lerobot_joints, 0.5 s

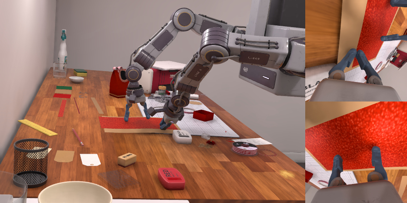R joints 111 6 3 79 8 -41 -99, 428 -251 27, -17 0 -98, 98 1 -17, 72. L joints 97 -14 45 85 9 5 12, 341 -156 27, 13 -60 -79, -3 -80 61, 0. Torso joints 531. Base. Camera 681 1204 439, -20 -95 -23, -98 18 10
{"right_j1.pos": 110.9, "right_j2.pos": 5.9, "right_j3.pos": 3.4, "right_j4.pos": 79.3, "right_j5.pos": 8.2, "right_j6.pos": -41.3, "right_j7.pos": -99.3, "right_grip.pos": 100, "left_j1.pos": 96.7, "left_j2.pos": -13.8, "left_j3.pos": 45.1, "left_j4.pos": 85.0, "left_j5.pos": 9.0, "left_j6.pos": 5.3, "left_j7.pos": 12.5, "left_grip.pos": 0, "t1.pos": 531.2, "forward.pos": 0.0, "left.pos": 0.0, "turn_left.pos": 0.0}

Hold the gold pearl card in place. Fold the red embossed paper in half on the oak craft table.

{"right_j1.pos": 110.4, "right_j2.pos": 5.9, "right_j3.pos": 3.4, "right_j4.pos": 78.9, "right_j5.pos": 8.1, "right_j6.pos": -41.2, "right_j7.pos": -99.3, "right_grip.pos": 100, "left_j1.pos": 96.0, "left_j2.pos": -14.0, "left_j3.pos": 44.7, "left_j4.pos": 84.4, "left_j5.pos": 8.7, "left_j6.pos": 5.3, "left_j7.pos": 12.2, "left_grip.pos": 0, "t1.pos": 531.2, "forward.pos": 0.0, "left.pos": -0.2, "turn_left.pos": 0.0}
